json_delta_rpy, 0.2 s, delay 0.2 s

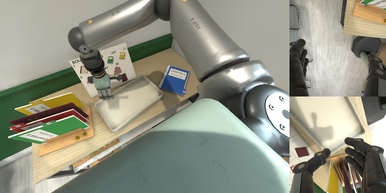R 508 -40 1042, -2 1 -100, -92 39 2, 30, tips 0 -25 145, 23 23 147, 0 23 147, -23 23 147. L 389 581 1131, 0 0 -100, 0 -100 0, 126, tips 0 76 145, 23 -74 147, 0 -74 147, -23 -74 147. Base. Head -32 58. Camera 114 -34 1553, 44 -28 -85, -52 -85 0

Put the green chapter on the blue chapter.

{"right": {"position": {"x": 2.0, "y": 24.6, "z": 4.5}, "rotation": {"roll": -0.5, "pitch": -0.1, "yaw": 3.6}}, "left": {"position": {"x": 0.0, "y": 0.4, "z": -0.2}}}
